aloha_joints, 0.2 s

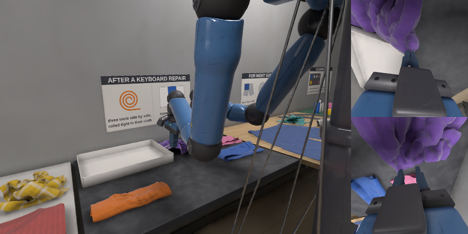R joints -17 24 85 -2 -103 -73, 575 -73 80, 11 0 -99, 99 0 11, 32. L joints -16 8 108 -3 -107 -70, 494 112 87, 17 0 -98, -98 -9 -17, 3. Torso joints 687. Base. Camera -239 523 388, 85 -50 -20, -51 -86 -4
[-0.273, 0.145, 1.892, -0.053, -1.870, -1.230, 0.03, -0.294, 0.413, 1.490, -0.032, -1.800, -1.281, 0.34, 0.687, 0.000, 0.000, 0.000]

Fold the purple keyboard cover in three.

[-0.273, 0.145, 1.892, -0.053, -1.870, -1.230, 0.04, -0.292, 0.406, 1.469, -0.027, -1.794, -1.268, 0.34, 0.687, 0.000, 0.000, 0.000]
